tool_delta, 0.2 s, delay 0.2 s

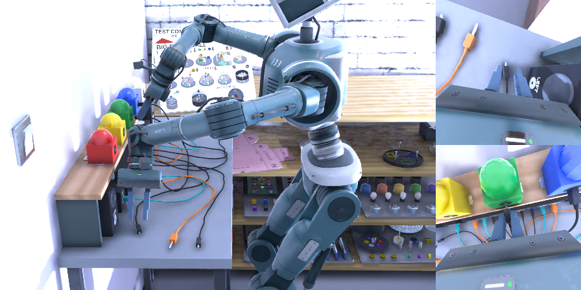R -250 588 1654, -51 86 1, 3 0 100, 12. L -219 734 1270, -4 87 -50, -100 -6 -1, 27. Base. Camera 780, -1 39 92, 100 1 0

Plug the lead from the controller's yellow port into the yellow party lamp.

R515500509500500500488 L485500524502499501500 B500500500
